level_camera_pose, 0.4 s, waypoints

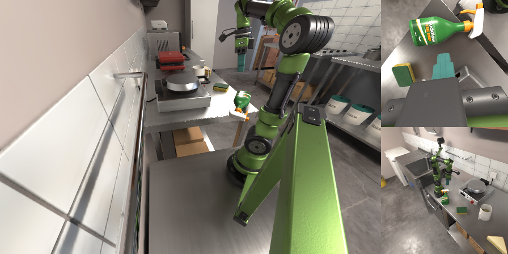R 234 180 651, 16 99 -7, -38 0 -93, 0. Camera 378, 0 63 78, 100 0 0
R558545413516599493462500407000

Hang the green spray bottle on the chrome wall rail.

R559549410518598497482500402040
